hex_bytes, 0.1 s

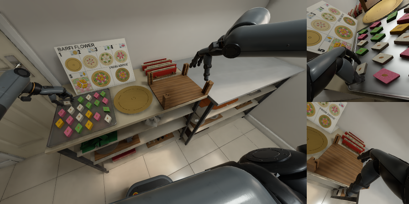R 222 268 442, 0 100 0, -25 0 97, 96, tips 17 -13 122, 29 106 123, 6 107 125, -18 107 121. L -542 473 427, 0 100 0, -64 -1 -77, 23, tips 17 -19 124, 26 -73 125, 6 -44 74, -13 -41 67. Camera 498, 0 74 67, 100 0 0

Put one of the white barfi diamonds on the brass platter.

800800800800800800000800800800800800800800800800800800800800800800800800800CFA7FF7DB800801821800800800800800800800
